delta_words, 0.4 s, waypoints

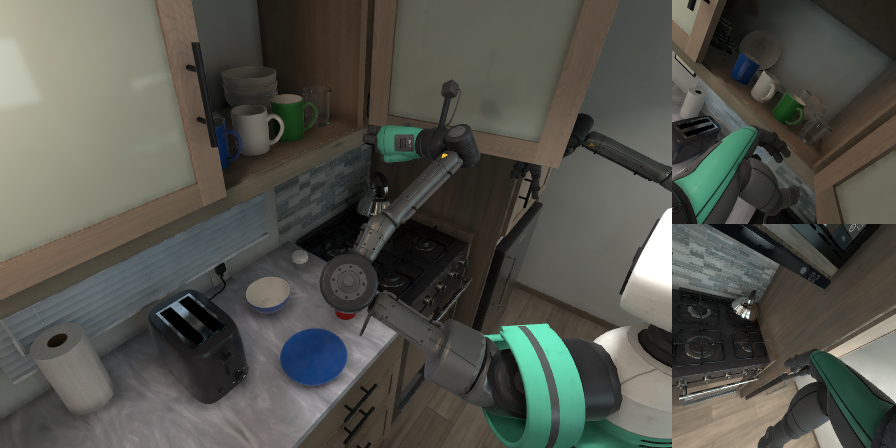R 530 513 953, 0 100 0, -8 0 100, 96, tips 15 -12 123, 21 106 124, 4 106 125, -13 107 122, -28 104 102. L 117 322 850, -6 27 96, 100 -3 7, 40, tips 15 -19 124, 24 -74 125, 6 -74 126, -10 -40 66, -21 -39 60. Camera 983, 0 56 83, 100 0 0

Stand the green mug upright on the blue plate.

R right 0 L left 108 up 1 away 47 tipaway 1 ccw 25 tipleft 8 open 1t500500500i500500500m500500500r500500499l499500499
